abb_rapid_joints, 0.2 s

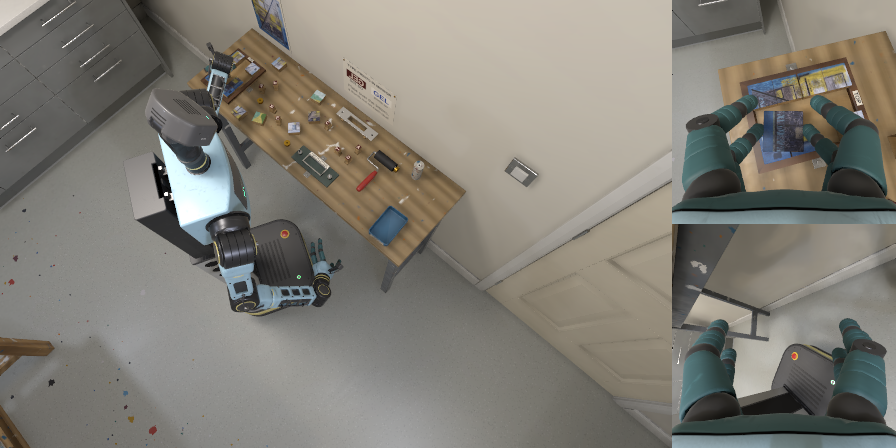R joints -20 12 5 72 85 -62 27, 300 -174 692, 33 77 -54, 36 -63 -69, 112, tips 19 -66 131, 19 66 131, -19 66 131, -19 -66 131. L joints -18 5 61 119 -10 -86 136, 140 653 930, -14 61 -78, 98 22 0, 54, tips 19 35 131, 19 -35 131, -19 -30 132, -19 29 131. Torso joints 785. Base. Camera 277 -616 2324, 6 32 -95, 94 -33 -5
T_ROB_R: MoveAbsJ [-20.3,12.3,4.8,72.0,85.4,-61.8,27.2], vmax, fine, tool0;
T_ROB_R: g_MoveTo 111.7;
T_ROB_R: Set_thumb [18.6,-65.9,131.1];
T_ROB_R: Set_index [18.6,65.8,131.2];
T_ROB_R: Set_middle [-18.6,65.8,131.2];
T_ROB_R: Set_ring [-18.6,-65.8,131.2];
T_ROB_L: MoveAbsJ [-18.3,4.5,61.1,118.8,-9.5,-86.1,136.1], vmax, fine, tool0;
T_ROB_L: g_MoveTo 53.8;
T_ROB_L: Set_thumb [18.6,34.9,131.1];
T_ROB_L: Set_index [18.6,-35.0,131.0];
T_ROB_L: Set_middle [-18.6,-30.2,131.7];
T_ROB_L: Set_ring [-18.6,29.0,131.4];
Set_torso [784.9];
Set_base [0.0,0.0,0.0];

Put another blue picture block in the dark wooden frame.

T_ROB_R: Set_thumb [18.6,-65.8,131.2];
T_ROB_R: Set_index [18.6,65.7,131.2];
T_ROB_R: Set_middle [-18.6,65.7,131.2];
T_ROB_R: Set_ring [-18.6,-65.7,131.2];
T_ROB_L: MoveAbsJ [-14.7,5.3,62.8,113.3,-16.0,-88.1,143.0], vmax, fine, tool0;
T_ROB_L: Set_thumb [18.6,35.1,131.2];
T_ROB_L: Set_index [18.6,-34.9,131.3];
T_ROB_L: Set_middle [-18.6,-15.9,128.8];
T_ROB_L: Set_ring [-18.6,14.9,128.4];
